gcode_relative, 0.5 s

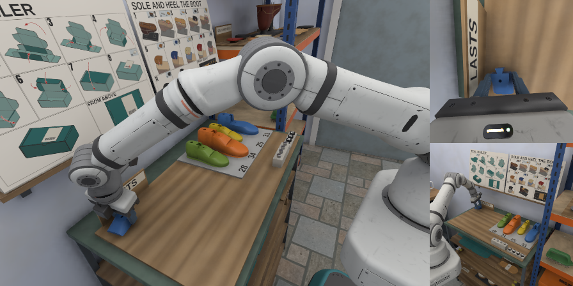R 635 444 38, 25 -15 -96, -91 -39 -17, 47. Base. Camera 145 565 501, 61 -61 -51, -73 -68 -7

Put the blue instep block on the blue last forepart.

G91 G1 X6.5 Y-113.0 Z29.7 A-1.0 B1.7 C17.8 S36.7
